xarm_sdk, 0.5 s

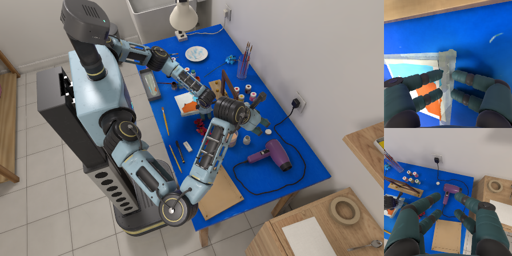R 519 -300 441, 62 17 -77, 26 -96 -1, 24, tips 19 -20 131, 19 20 131, -19 20 131, -19 -20 131. L 480 129 -4, 3 35 -94, -8 -93 -35, 13, tips 19 13 108, 19 -16 109, -19 -17 109, -19 12 108. Base. Camera 161 -730 1185, 15 54 -83, 94 -34 -5
right.set_servo_cartesian([519.1, -300.0, 441.3, -179.3, -39.8, 14.8])
right.set_gripper_position(182)
right.move_thumb(18.9, -20.4, 130.7)
right.move_index(18.6, 19.7, 131.4)
right.move_middle(-18.6, 19.8, 131.0)
right.move_ring(-18.6, -20.1, 130.9)
left.set_servo_cartesian([479.7, 129.3, -4.0, -159.6, -0.1, -5.0])
left.set_gripper_position(101)
left.move_thumb(18.6, 13.4, 108.0)
left.move_index(18.6, -16.1, 109.4)
left.move_middle(-18.6, -16.7, 109.2)
left.move_ring(-18.6, 12.4, 108.1)
base.move(0.0, 0.0, 0.0)

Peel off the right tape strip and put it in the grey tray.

right.set_servo_cartesian([519.6, -299.7, 441.1, -179.3, -39.8, 14.8])
right.set_gripper_position(181)
right.move_thumb(18.9, -20.3, 130.6)
right.move_index(18.6, 19.7, 131.5)
right.move_middle(-18.6, 19.0, 130.6)
right.move_ring(-18.6, -20.1, 131.1)
left.set_servo_cartesian([479.4, 133.3, 1.0, -163.0, 0.5, -5.1])
left.set_gripper_position(0)
left.move_thumb(18.6, 12.6, 109.4)
left.move_index(18.6, -11.2, 106.1)
left.move_middle(-18.6, -13.5, 107.0)
left.move_ring(-18.6, 10.6, 108.4)
base.move(0.1, -0.1, 0.0)
